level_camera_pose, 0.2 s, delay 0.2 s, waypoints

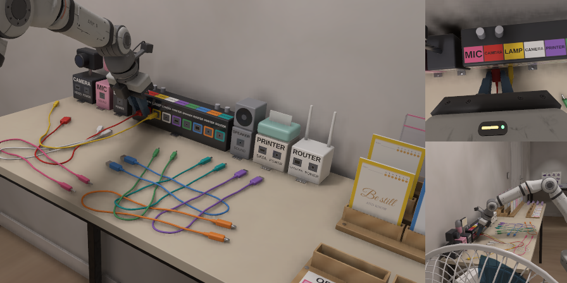R -156 458 1191, 26 89 38, 83 -1 -56, 19. Camera 508, 3 41 91, 100 -8 0
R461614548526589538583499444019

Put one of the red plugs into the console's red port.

R462614551526588539583500444000
